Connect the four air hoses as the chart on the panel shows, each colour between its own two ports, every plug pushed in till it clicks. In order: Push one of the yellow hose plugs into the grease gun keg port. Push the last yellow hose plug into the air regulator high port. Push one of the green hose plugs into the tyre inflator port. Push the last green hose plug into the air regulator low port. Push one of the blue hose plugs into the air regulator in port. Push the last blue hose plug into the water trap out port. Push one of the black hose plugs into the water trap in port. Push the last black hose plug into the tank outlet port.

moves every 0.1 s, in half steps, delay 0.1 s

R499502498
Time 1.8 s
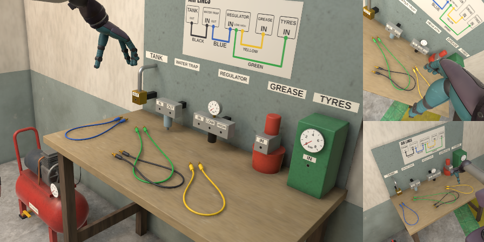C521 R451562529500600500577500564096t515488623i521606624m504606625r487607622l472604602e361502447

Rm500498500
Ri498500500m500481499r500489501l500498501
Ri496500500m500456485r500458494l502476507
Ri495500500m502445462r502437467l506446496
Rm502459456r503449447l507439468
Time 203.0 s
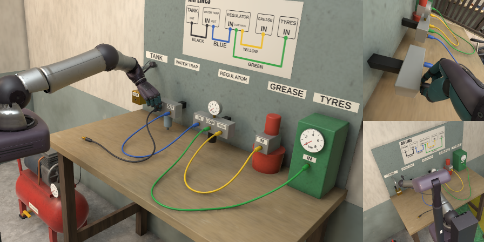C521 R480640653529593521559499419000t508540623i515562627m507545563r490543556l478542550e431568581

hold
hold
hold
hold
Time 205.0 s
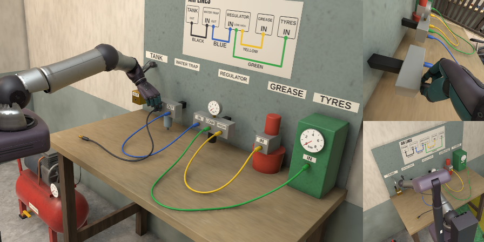C521 R480640653529593520559499419000t508540623i515563627m507545563r490543556l478542550e431569581

hold
hold
hold
R501504513
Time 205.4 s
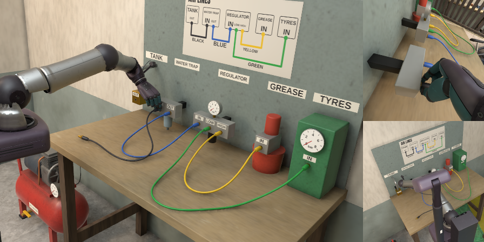C521 R480640653529593520559499419000t508540623i515563627m507545563r490543556l478542550e431569581

R500504508
R498502501
R496502499
R495500497
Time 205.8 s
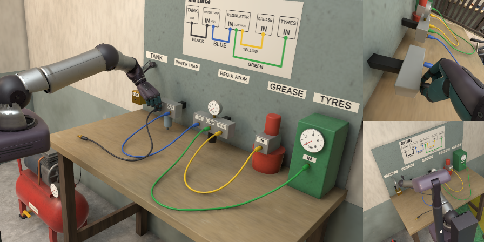C521 R480640653529593521559499419000t508540623i515562627m507545563r490543556l478542550e432568580

R495500497
R495500497
R497500497
hold
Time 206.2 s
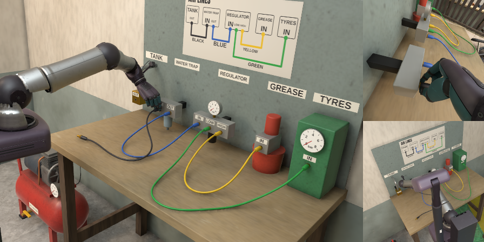C521 R480640653529593522560500420000t510539623i516562627m507545563r490543556l478542550e432567579

hold
hold
hold
hold
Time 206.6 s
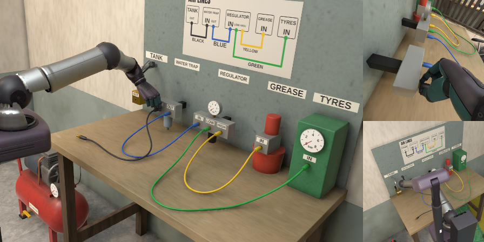C521 R480640653529593522560500420000t510538624i516561627m507545563r490543556l478542550e433566579

hold
hold
hold
hold
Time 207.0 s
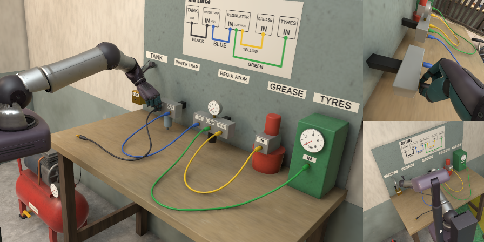C521 R480640653529593522560500420000t510538624i516561627m507545563r490543556l478542550e433566578

hold
Rt507529486i506466483
hold
hold
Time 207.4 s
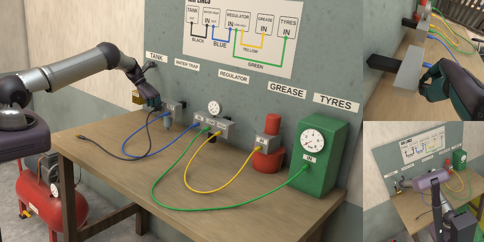C521 R480640653529593522560500420000t510538624i516561627m507545563r490543556l478542550e433566578

hold
hold
hold
hold
